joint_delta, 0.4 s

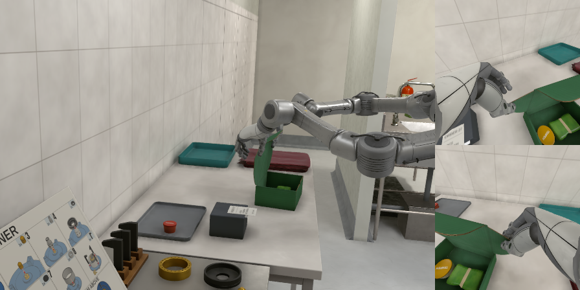R joints 44 73 -45 107 62 -48 73, 711 -349 186, 10 49 -86, 97 -26 -3, 0, tips 17 42 134, 26 54 135, 6 54 133, -11 53 132. L joints 72 27 -50 75 66 -60 51, 794 -51 224, -16 -47 -87, -96 27 4, 32, tips 15 -27 134, 25 -74 135, 6 -75 135, -11 -75 132. Torso joints 758. Base. Camera 848 1550 626, 5 -97 -23, -100 -6 4

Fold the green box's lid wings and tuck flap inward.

R502500500500502498499500t498520492i497490495m500496498r500496498 L474496475532449535544487t502493500i500505500m500508500r500510500 T499 B500500500
